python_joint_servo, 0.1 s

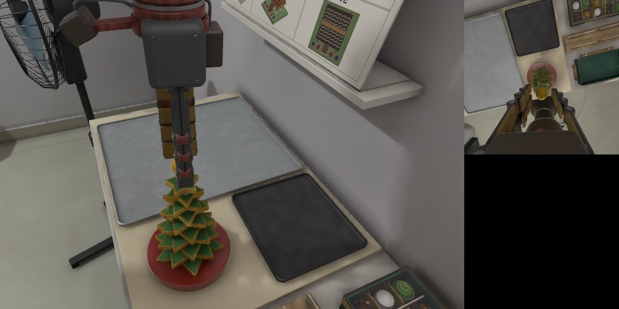R joints 11 11 21 90 0 59 0, 592 -110 233, 0 0 -100, -19 -98 0, 46. Torso joints 233. Camera 518 -402 497, 34 68 -65, 91 -41 4
arm.servo_j([0.198, 0.185, 0.364, 1.571, 0.004, 1.022, -0.005])
arm.gripper.move(0.046)
torso.move(0.233)

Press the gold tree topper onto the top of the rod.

arm.servo_j([0.200, 0.169, 0.346, 1.563, 0.004, 1.063, -0.006])
